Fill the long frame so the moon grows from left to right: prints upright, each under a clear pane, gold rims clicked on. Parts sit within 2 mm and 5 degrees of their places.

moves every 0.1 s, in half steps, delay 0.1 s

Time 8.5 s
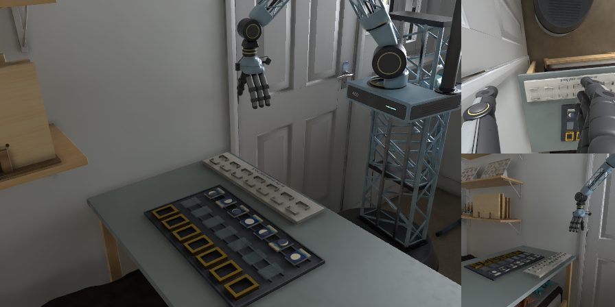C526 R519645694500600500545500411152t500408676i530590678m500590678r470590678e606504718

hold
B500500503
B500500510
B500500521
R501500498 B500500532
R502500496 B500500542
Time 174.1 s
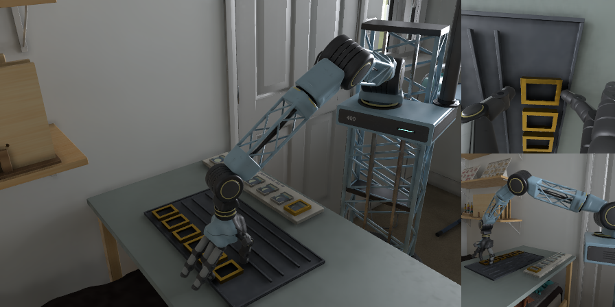C526 R494710502500600500418500443090t500442676i530624658m500556678r470625657e578574545

R500502500
hold
hold
Rt500503500i500501499m500496500
Rt500505500m500495500
Rm500495500
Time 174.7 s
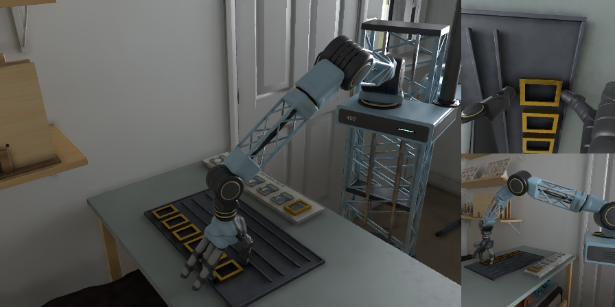C526 R494710502500600500418500443086t500444676i530623659m500553678r470625657e578575545

Rt500505500m500495500
Rt500505500m500495500
Rt500505500m500495499
Rt500500499m500499500
Rt500502500i500501499m500495500r500498502
Rt500503500i500497502m500494500r500493506
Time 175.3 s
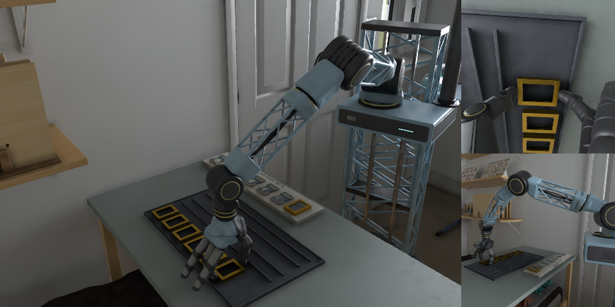C526 R494710502500600500418500443078t500448676i530622659m500549678r470625657e578575545

Rt500504500i500495504m500493500
R500496500t500505500i500495504r500492506
R500492500i500498502r500492506
R504472509r500492506
R513446524502500501500i500501499r500492505e526450506
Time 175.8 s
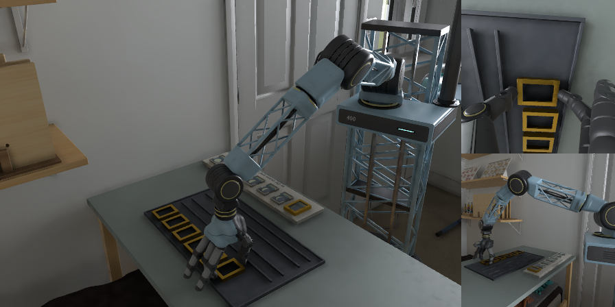C526 R495708502500600500418500443076t500449676i530614666m500548678r470613666e578573546

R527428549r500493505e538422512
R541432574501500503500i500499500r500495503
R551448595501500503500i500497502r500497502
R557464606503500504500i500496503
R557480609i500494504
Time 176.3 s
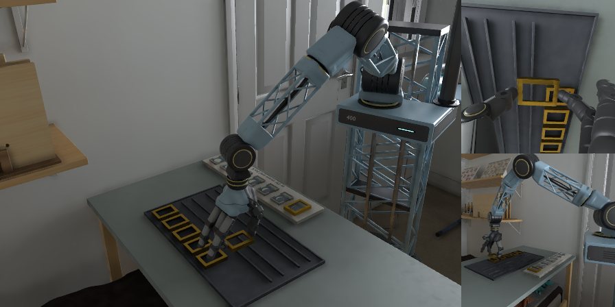C526 R505693522497600500418497443076t500449676i530612667m500548678r470606671e588549553

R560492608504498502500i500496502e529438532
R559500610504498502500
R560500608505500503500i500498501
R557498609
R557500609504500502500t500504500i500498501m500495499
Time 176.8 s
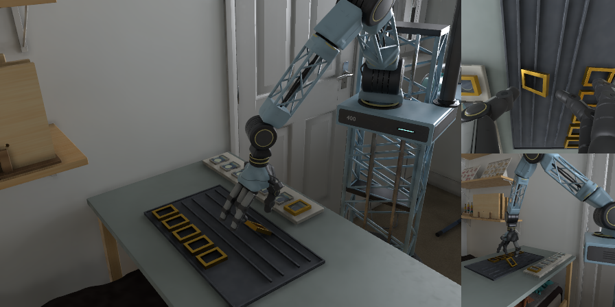C526 R520692551494600502418496443068t500452676i530607670m500543678r470606671e593532564

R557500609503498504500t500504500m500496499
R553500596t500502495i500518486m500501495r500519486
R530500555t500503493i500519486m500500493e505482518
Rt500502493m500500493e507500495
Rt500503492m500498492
